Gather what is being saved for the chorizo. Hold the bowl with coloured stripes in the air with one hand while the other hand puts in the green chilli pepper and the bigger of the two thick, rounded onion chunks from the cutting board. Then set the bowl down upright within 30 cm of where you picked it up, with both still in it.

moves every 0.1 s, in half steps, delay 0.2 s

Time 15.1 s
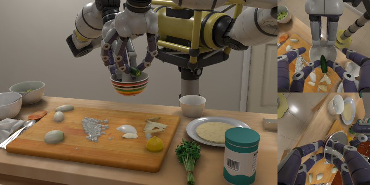C521 R485602572519584449529446421002t530487734i529515734m471513734r471486734e418595701 L490586558486591539594499534146t529586735i529415735m471476736r471524736e619526514

Ri501470484m501477489r501525488 L496544514e502524489
Ri501470484m501477489r501525488 L500532504
Ri501470485m501477489r501525488 L500528500
Ri501470485m501477489r501525488 L500518500
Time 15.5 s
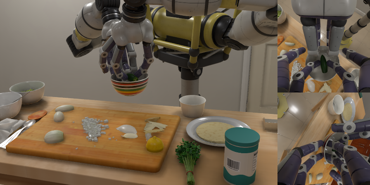C521 R485602572519584449529446421002t530487734i529515734m471513734r471486734e418595701 L489594562486591539594499535146t529586735i529415735m471476736r471524736e617529513

Ri501470485m501477490r501525489
Ri501470485m501477490r501525489 L500498500
Ri501470485m501477490r501525489
Ri501470485m501476489r501525488 Lm500496500r500504500
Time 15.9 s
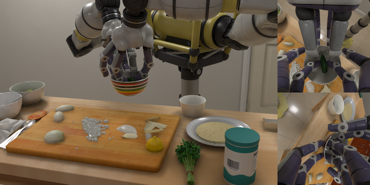C521 R485602572519584449529446421002t530487734i529515734m471513734r471486734e418595701 L489596562486591540594500535146t529586735i529415735m471476736r471524736e618530513

Ri501470485m501476489r501525488 Lm500494500r500506500
Ri501470485m501476489r501525488 Lm500493500r500507500
Ri501470485m501476489r501525488 Lm500497500r500503500
Ri501470485m501476489r501525489 Lm500501499r500500499
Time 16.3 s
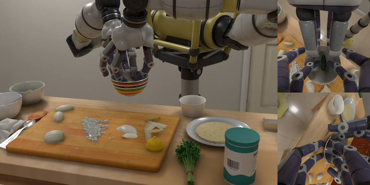C521 R485603572519584449529446421002t530487734i529515734m471513734r471486734e418595701 L489596562486591540594500535146t529586735i529415735m471471736r471529736e618530513

Ri501470485m501476489r501525489 Lr500497499
Ri501470485m501476489r501525489 Lm500502499r500497499
Ri501470485m501476489r501525488 Lr500499500
Ri501470485m501476489r501525488
Ri501470485m501476489r501525488 Lr500501500
Ri501470485m501476489r501525488
Ri501470484m501476489r501525488
Ri501470484m501476489r501525488
Ri501470484m501476489r501525488 L500498500t500488500i500504500m500487494r500514494
Ri501470485m501476489r501525488 L501482498t500481500i500512500m500492476r500509476
Ri501470485m501476489r501525489 L503462495t500483500
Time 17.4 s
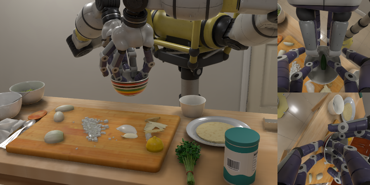C521 R485603572519584449529446421002t530487734i529515734m471513734r471486734e418595701 L489596562486591540594500535145t529586735i529415735m471471735r471528735e618529513

Ri501470485m501476489r501525489 L509442479t500488500i500512500m500494492r500506492
Ri501470484m501476489r501525488 L515434462t500488500i500512500m500497496r500502496
Ri501470484m501476489r501525488 L529446443500500500500t500488500i500512500
Ri501470484m501476489r501525488 L549466434499498502500t500488500i500512500e548516495
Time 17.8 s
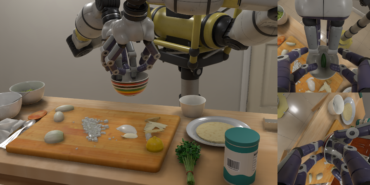C521 R485602572519584449529446421002t530487734i529515734m471513734r471486734e418595701 L490587559485591540594500535110t529565735i529428735m471462715r471538715e620526514

Ri501470484m501476489r501525488 L568486461492492509500t500488494i500512500e589530495
Ri501470484m501476489r501525488 L581502500482484517500t500488487i500512500e623538501
Ri501470484m501476489r501525488 L590508534478480519500t500489483i500512495e636548506
Ri501470484m501476489r501525488 L590508546480482520500t500493488i500512487e628556511
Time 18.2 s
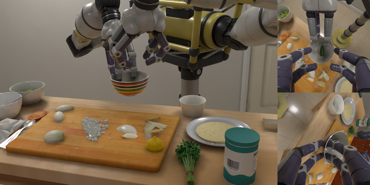C521 R485603572519584449529446421002t530487734i529515734m471513734r471486734e418595701 L504581549476591533591509541074t529545728i529445735m471463711r471536711e638532514

R500500500i501470484m501476489r501525488 L576512541485486516500t500498494i500513479e604554512
Ri501470485m501476489r501525489 L559510533488490511500t500499497i500505490e570546509
Ri501470484m501476489r501525488 L533506519495496504500t500499495i500503490
Ri501470484m501476489r501525488 L513504506t500498500i500501501m500503499r500498499
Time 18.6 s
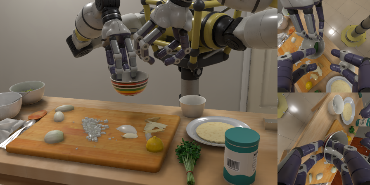C521 R485603572519584449529445421002t530487734i529515734m471513734r471486734e418595701 L518583556461590517583527549052t529539716i529461718m471463711r471537711e662544516

Ri501470484m501476489r501525488 L500502500t500497503i500508498m500508497r500492497
Ri501470484m501476489r501525488 Lt500499500i500501496m500500499r500501500
Ri501470484m501476489r501525488 Lt500500495i500500495m500498501r500503501
Ri501470484m502476489r501525488
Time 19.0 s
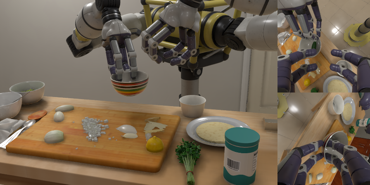C521 R485603572519584449529446421002t530487734i529515734m471513734r471486734e418595701 L521584558459590515582529549045t529536716i529465715m471467709r471532709e663545516

Ri501470484m502476489r501525488 L499500497m500498501
Ri501470484m502476489r502525488 L499500497500498500500
Ri501470484m502476489r502525488 L502498497
Ri501470484m502476489r502525488 L502498494
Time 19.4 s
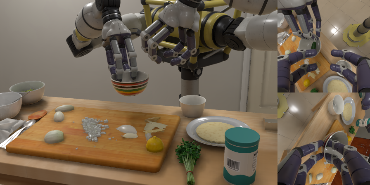C521 R485603572519584449529446421002t530487734i529515734m471513734r471486734e418595701 L521584557460590516582528549048t529537710i529464711m471464711r471537711e663545516

Ri501470484m502477489r502525488 L503498492
Ri501470484m502477489r502525488 L501498491499498502500
Ri501470484m502476489r502525488 L502498489e511498505
Ri501470484m502476489r502525488 L503498488499496502500e513496506
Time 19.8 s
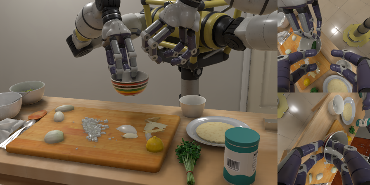C521 R485603572519584449529446421002t530487734i529515734m471513734r471486734e418595701 L521583556459590515582529550048t529537710i529463711m471463711r471537711e664546516

Ri502470484m502477489r502525488 L504496486e509502504
Ri502470484m502477489r502525488 L503496485499496502500e508504503
Ri502470484m502477489r502525488 L504496483501496503500e514506504
Ri502470484m502477489r502525488 L504496483501496503500e513500506
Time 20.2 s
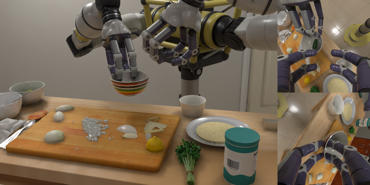C521 R485603572519584449529446421002t530487734i529515734m471513734r471486734e418595701 L522583553458590514580529552048t529537710i529463711m471463711r471537711e666546517

Ri502470485m502477490r502525489 L505498482499496502500
Ri502470485m502477490r502525489 L506498480499496502500
Ri502470484m502477489r502525488 L506496480499496502500e514506504
Ri502470484m502476489r502524488 L507496478501494503500e515502507
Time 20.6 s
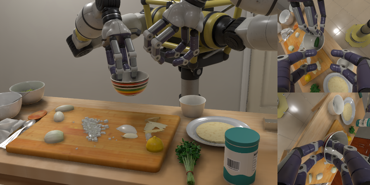C521 R485603572519584449529446421002t530487734i529515734m471513734r471486734e418595701 L523582549456589513578531554048t529537710i529463711m471463711r471537711e669547518

Ri502470485m502476489r502524489 L505496477501494503500e516508505
Ri502470485m502476489r502524489 L506496475498496503500e516508505
Ri502470485m502476489r502524489 L506496475498496503500e516508505
Ri502470485m502476489r502524489 L506494475501494503500e516508505
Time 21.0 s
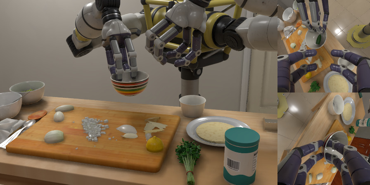C521 R485603572519584449529446421002t530487734i529515734m471513734r471486734e418595701 L524581543453588512575532557048t529537710i529463711m471463711r471537711e673549519

Ri502470484m502476489r502524488 L507496474501494503500e516510505
Ri502470485m502476489r502524489 L507498471500494504500e517512506
Ri502470485m502476489r502524489 L506498473500494504500e514514504
Ri502470485m502476489r502524489 L507498474501494503500e514512504
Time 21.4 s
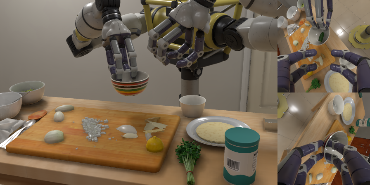C521 R485603572519584449529446421002t530487734i529515734m471513734r471486734e418595701 L525580538451586511573534560048t529537710i529463711m471463711r471537711e676552520

Ri502470485m502476489r502524489 L508500472501494503500e516514505
Ri502470484m502476489r502524488 L507498471500494504500e516516505
Ri502470484m502476489r502524488 L507498471500494504500e512518503
Ri502470485m502476489r502524489 L507500471501494503500e512516503
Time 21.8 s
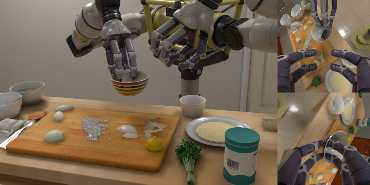C521 R485603572519584449529446421002t530487734i529515734m471513734r471486734e418595701 L527580532448585509569536563048t529537710i529463711m471463711r471537711e679555521

Ri502470485m502476489r502524489 L507502471501494503500e512518503
Ri502470485m502476489r502524489 L504502472501494506500e509518504
Ri502470485m502476489r502524489 L503500473501496506500e512520503
Ri502470485m502476489r502524489 L503502473501496506500e511524502
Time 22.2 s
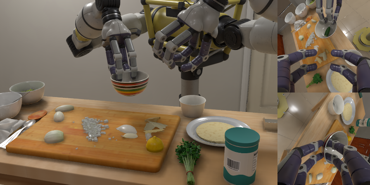C521 R485603572519584449529446421002t530487734i529515734m471513734r471486734e418595701 L528580525445583508565537566048t529537710i529463711m471463711r471537711e682560522

Ri502470485m502476489r502524489 L503504473500494504500
Ri502470485m502476489r502524489 L502504475501494503500
Ri502470485m502476489r502524489 L501504477502496504500
Rt499521490i502470485m502476490r502524489 L499504476501498506500
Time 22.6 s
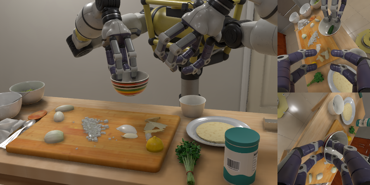C521 R485603572519584449529446421002t530487734i529515734m471513734r471486734e418595701 L528580519441580507561539569048t529537710i529463711m471463711r471537711e683565522

Ri502470485m502476490r502524489 L497506475501496506500
Ri502470484m502476489r502524489 L495506478501496506500
Ri502470485m502476489r502524489 L494506480501498506500
Ri502470485m502476489r502524489 L493508481502498504500
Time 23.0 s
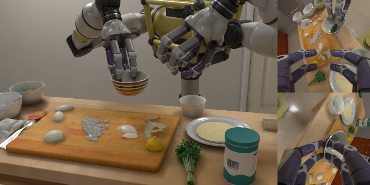C521 R485603572519584449529446421002t530487734i529515734m471513735r471486734e418595701 L527581514437578508558540571048t529537710i529463711m471463711r471537711e683572522

Ri502470485m502476489r502524489e499504502 L490508482502498504500e493520496
Ri502470485m502476489r502524489 L487506482501498506500e490528494
Ri502470485m502476489r502524489e498504503 L484506480e485536490
Ri502470485m502476489r502524489 L478510479501500506500e480538487
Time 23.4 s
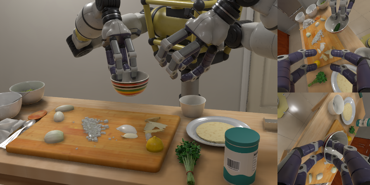C521 R485603572519584449529446421002t530487734i529515734m471513735r471486734e418595701 L526582511436576508557540572048t529537710i529463711m471463711r471537711e683575521

Ri502470485m502476489r502524489 L474510478501500506500e478538486
Ri502470485m502476489r502524489 L471510482501500506500e474536485
Ri502470485m502476489r502524489 L472510484501502506500e477532488
Ri502470485m502476489r502524489 L476506489501502506500e484520492
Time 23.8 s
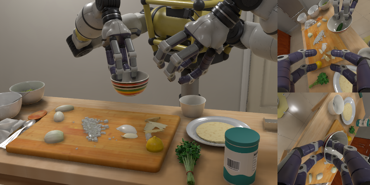C521 R485603572519584449529446421002t530487734i529515734m471513735r471486734e418595701 L522584507433573509555541573048t529537710i529463711m471463711r471537711e679581519

Ri502470485m502476489r502524489 L475504494500500504500e484514492
Ri502470485m502476489r502524489 L474504493498500503500e484510492
Ri502470485m502476489r502524489 L473504494500502504500e479510491
Ri502470485m502476489r502524489 L473504494e479508491
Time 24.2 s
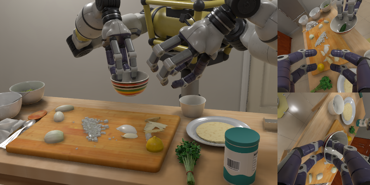C521 R485603572519584449529446421002t530487734i529515734m471513735r471486734e418595700 L517585505431571511555542572048t529537710i529463711m471463711r471537711e674586517

Ri502470485m502476489r502524489 L472502496498502503500e478504490
Ri502470485m502476489r502524489 L469502499498502503500e478504490
Ri502470485m502476489r502524489 L469502499498502503500e479506491
Ri502469485m502476489r502524489 L469500499498502503500e479502491
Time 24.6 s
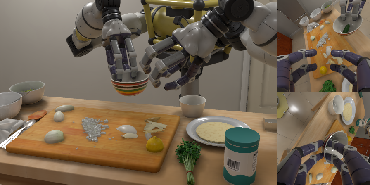C521 R485603572519584449529446421002t530487734i529515734m471513735r471486734e418595701 L511586504430570512556544571048t529537710i529463711m471463711r471537711e668588514

Ri502470485m502476489r502524489 L470498502498502503500e479498491
Ri502470485m502476489r502524489 L469498504498502503500e475498491
Ri502469484m502476489r502524489 L467498503498504503500e475498491
Ri502469484m502476489r502524489 L469498504e475492491
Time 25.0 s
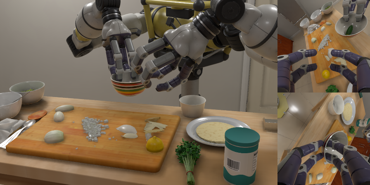C521 R485603572519584449529446421002t530487734i529515734m471513735r471486734e418595701 L504586504429569512556545569048t529537710i529463711m471463711r471537711e662589512

Ri502469485m502476489r502524489 L469498504496502502500e481492493
Ri502469485m502476489r502524489 L468496506496504502500e477496492
Ri502469484m502476489r502524489 L470494507496504502500e477492492
Ri502469484m502476489r502524489 L471494505494502501500e477490492
